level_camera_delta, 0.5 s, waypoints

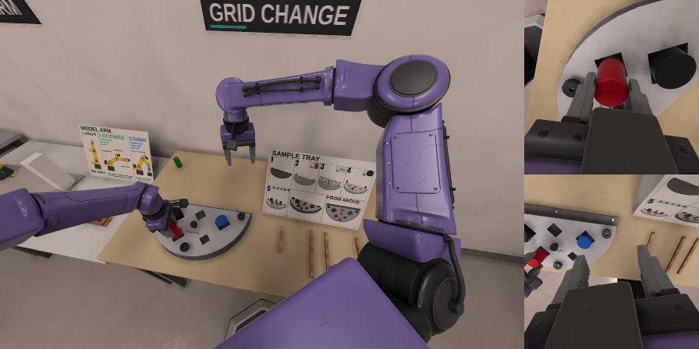R -70 406 424, 0 100 0, 99 0 16, 65. L -340 630 286, 0 100 0, -12 0 99, 41. Base. Camera 733, 0 75 66, 100 0 0

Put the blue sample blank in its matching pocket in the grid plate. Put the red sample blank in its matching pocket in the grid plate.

R500500500 L500535500500500500460 B500500500
